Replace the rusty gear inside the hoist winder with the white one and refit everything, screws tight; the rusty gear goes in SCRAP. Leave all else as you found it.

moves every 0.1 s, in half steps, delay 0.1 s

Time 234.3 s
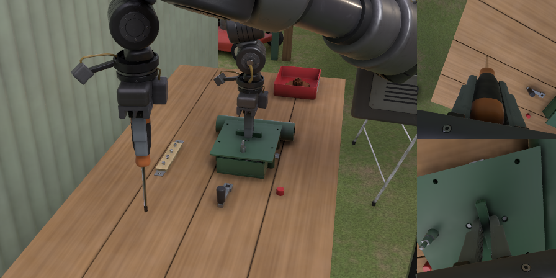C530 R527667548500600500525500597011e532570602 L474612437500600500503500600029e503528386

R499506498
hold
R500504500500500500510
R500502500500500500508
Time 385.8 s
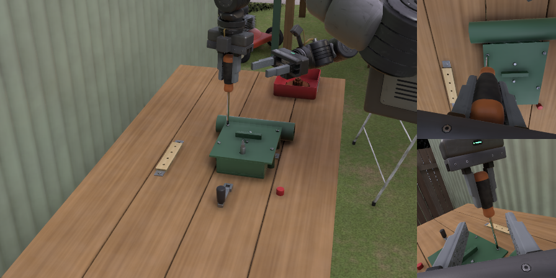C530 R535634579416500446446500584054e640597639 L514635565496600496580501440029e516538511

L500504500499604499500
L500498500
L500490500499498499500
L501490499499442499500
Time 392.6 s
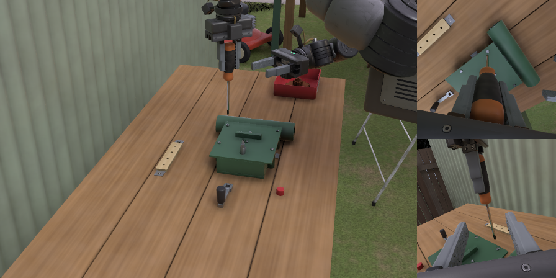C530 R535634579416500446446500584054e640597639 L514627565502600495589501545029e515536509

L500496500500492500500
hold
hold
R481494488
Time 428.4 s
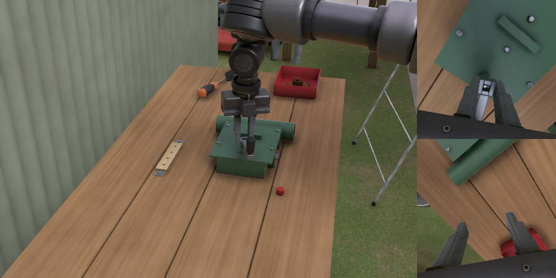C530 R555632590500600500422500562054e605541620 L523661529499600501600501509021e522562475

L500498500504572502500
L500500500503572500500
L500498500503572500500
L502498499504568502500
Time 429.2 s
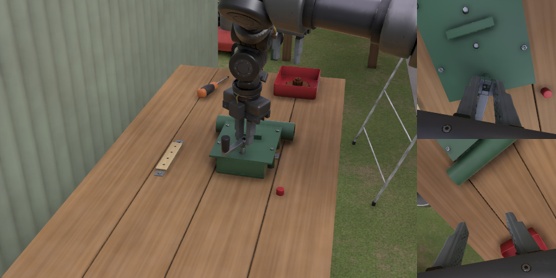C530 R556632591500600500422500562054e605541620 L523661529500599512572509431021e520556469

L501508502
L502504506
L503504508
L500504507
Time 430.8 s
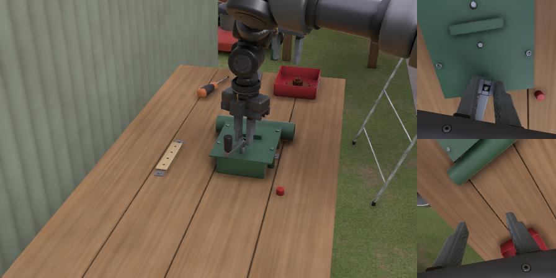C530 R555632590500600500422500562054e605541620 L523662529500600500581500441021e524558478

L502506503500538500500
L502506503500534500500e499506498
L501506502500510500500
L501506502502484499500
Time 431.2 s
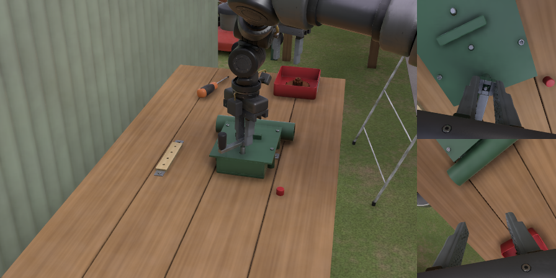C530 R556632590500600500422500562054e605541620 L523662529499600500560500420021e525557479

L500508500502474499500
L502508499502476499500
L503508498500484500500
hold
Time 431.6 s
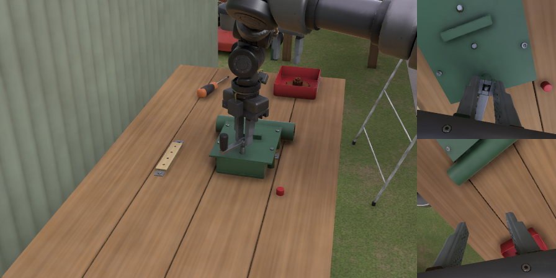C530 R556632590500600500422500562054e605541620 L523662529499600500569501427021e524558477

L502508499499498498500
hold
hold
L502502499500494500500
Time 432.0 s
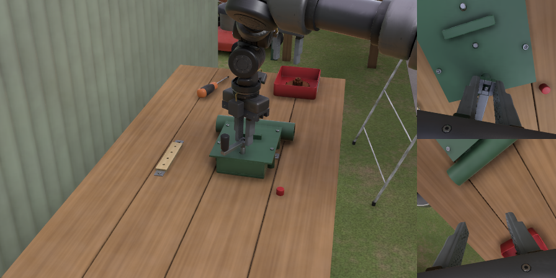C530 R556632590500600500422500562054e605541620 L523662529499600500572501431021e524558477

L502496499502486499500
L500492500502464499500
L500492500502442499500
L502494499501432502500
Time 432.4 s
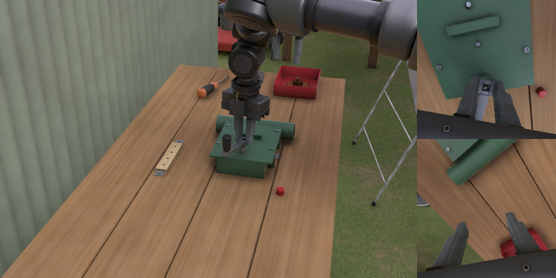C530 R555632590500600500422500562054e605541620 L523661529500600501580501441021e523559476

L501496502502430503500
L501498502502430503500
L500500500501430502500
L499498498501430502500
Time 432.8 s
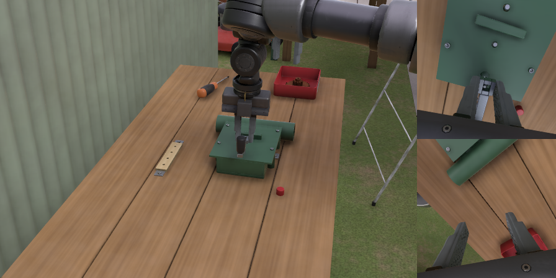C530 R555632590500600500422500562054e605541620 L523660529498600502598502481021e522562474

L500498500501430502500
L500498500502430503500
L502500499502434503500
L503502498504458512500
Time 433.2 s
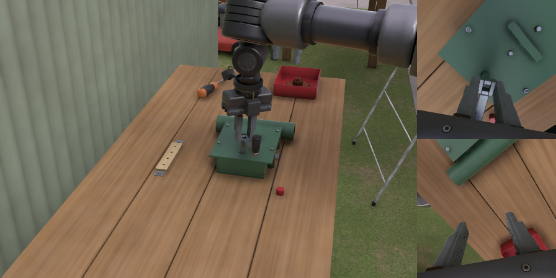C530 R555632590500600500422500562054e605541620 L523660529496600501595503532021e521566473

L506504498505484519500
L506508498502498516500
L504510499
L503510500
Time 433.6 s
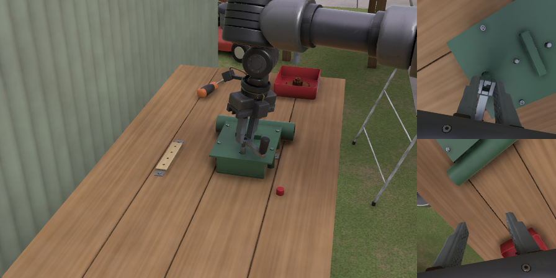C530 R555632590500600500422500562054e605541620 L523661529485599503583511555021e521567474

L500506500
L498502501
L494502502
L494502502500502493500
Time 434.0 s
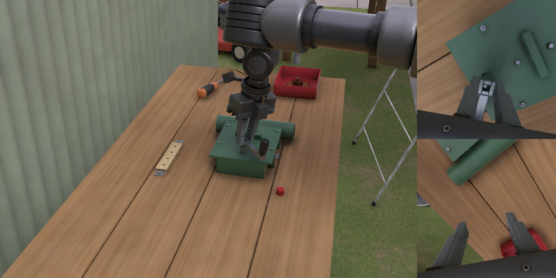C530 R555632590500600500422500562054e605541620 L523662529485599502583511555021e522568474

L497502502499502488500
L498502501498500487500
L498502501498498487500
L500504500498488491500
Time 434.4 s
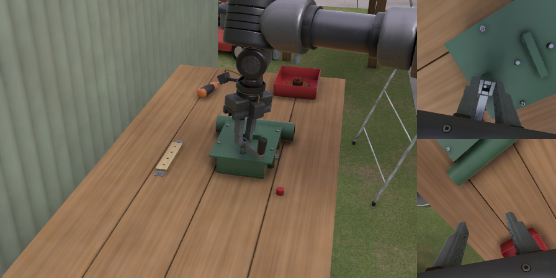C530 R555632590500600500422500562054e605541619 L522662529492600501584506555021e522568474

L500504500499478496500e502500503
L500504500499472496500e505488506
L498504501501476494500
L498504501501498494500
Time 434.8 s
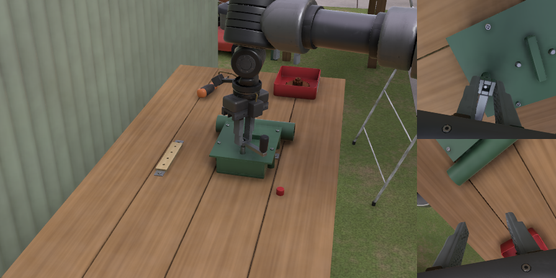C530 R556632590500600500422500562054e605542619 L522662529497600499576503565021e522567475

L498504501500524497500
L498504501499536498500
L498504501500538500500
L498504501500538500500
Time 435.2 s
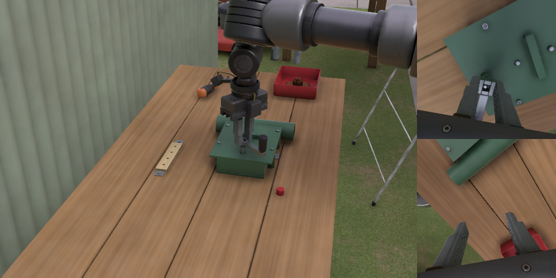C530 R555632590500600500422500562054e605541620 L522662529500600499582501557021e522566475

L500506500500534500500
L500506500502510499500
L502506499502486499500
L502506499500474500500
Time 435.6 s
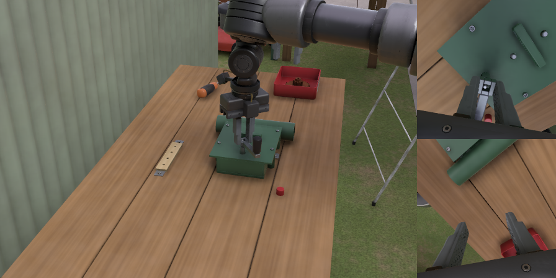C530 R556632590500600500422500562054e605541620 L522662529500600500591501541021e522565475

L504508499500476500500
L503508500500486500500
hold
hold
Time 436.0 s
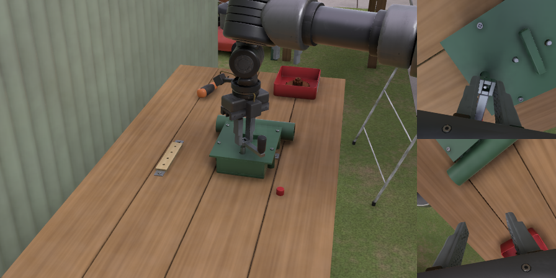C530 R555632590500600500422500562054e605541620 L523662529499600500584501554021e522566475

L502500499500504500500
L502494499500512500500
L500492500500532500500
L500492500501554502500
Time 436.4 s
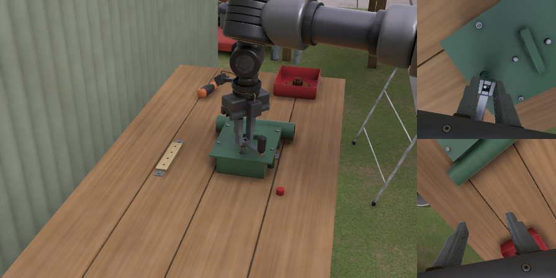C530 R555632590500600500422500562054e605541620 L523662529499600500586501551021e522566474

L502494499502566503500
L502494499502568503500
L500496500502568503500
L500498500504562505500e498474494
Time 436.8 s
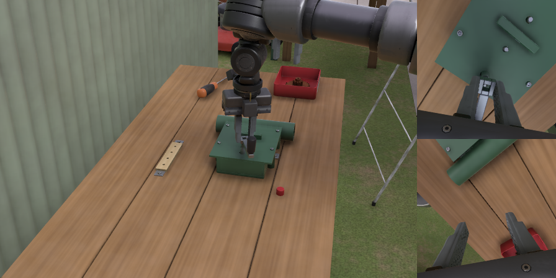C530 R555632590500600500422500562054e605541619 L523661529498600501599502516021e522562474

L502502496510540507500
L504506495516514511500
L504508495513502508500
L503508498
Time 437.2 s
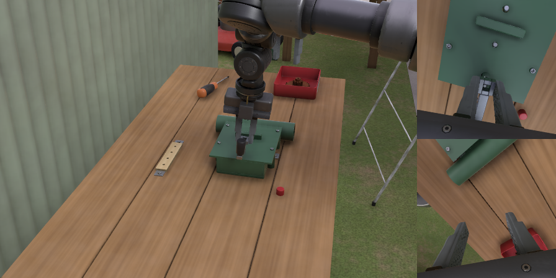C530 R555632591500600500422500562054e605541620 L523661529493599510597509480021e520559470

L503506500
L501504504
L500502507
L498502507
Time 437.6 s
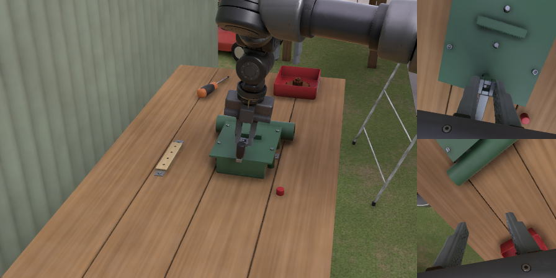C530 R555632590500600500422500562054e605541620 L523662529492599512597511480021e519560469

L498504504495498496500
L498504501490498493500
L500504503487500492500
L500504503488498494500
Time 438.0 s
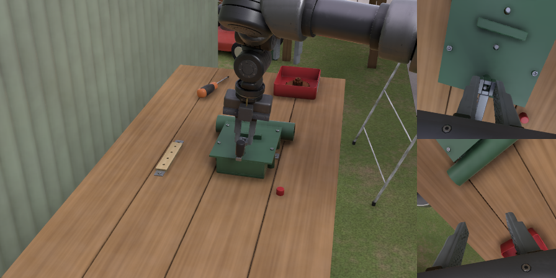C530 R555632590500600500422500562054e605541620 L522662529494599509598507480021e521560472

L501504502492488496500
L500504500498476497500
L500504500498470497500
L500504500498474497500
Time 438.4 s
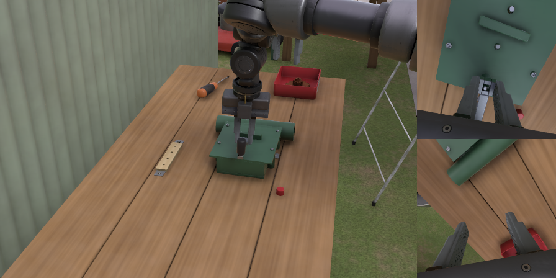C530 R555632590500600500422500562054e605541620 L522662530498600503599503487021e522561475

L501504502498498497500
L501504502498522497500
L501504502496536498500
L501504502497538500500
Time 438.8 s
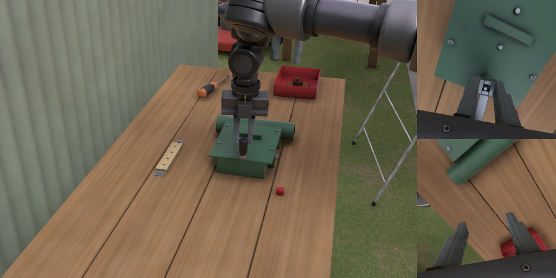C530 R555632590500600500422500562054e605541620 L522662529499600501600501492021e523561476

L500504500500538500500
L498506501502532499500
L498506501500508500500
L500506500500484500500
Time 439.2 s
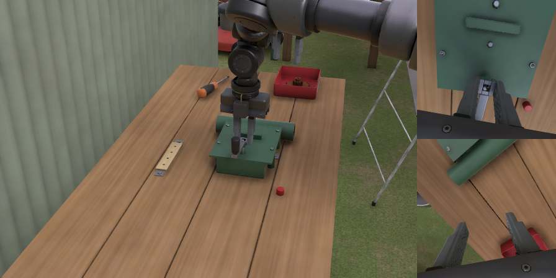C530 R556632590500600500422500562054e605541620 L523662529500600500593500464021e524559477

L502508499500472500500
L500508497500474500500
L503508498500484500500
hold
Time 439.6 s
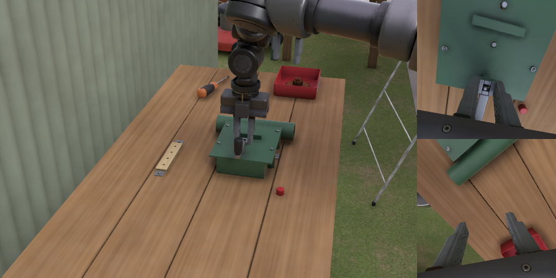C530 R555632590500600500422500562054e605541620 L523662529500600500597500477021e523560477

hold
hold
L502500499
L502492499
L499482498
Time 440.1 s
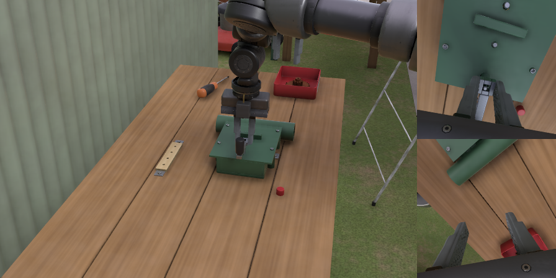C530 R555632590500600500422500562054e605541620 L523662529499600500598501479021e523560477

L500474500
L502470499
L502472499
L500484500
